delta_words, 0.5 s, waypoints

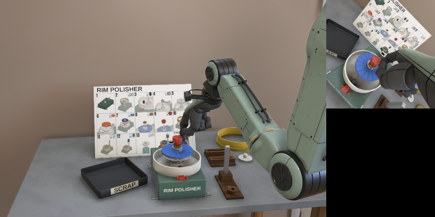R 108 470 1014, 5 99 -11, -34 12 93, 0, tips 41 93 113, 38 122 148, 7 48 77, -14 45 71. Base. Camera 643, 0 34 94, 100 -1 0

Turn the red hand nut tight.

R left 13 up 32 away 13 tipnear 1 ccw 3t501500500i504512496m500500500r500500500 B500500502
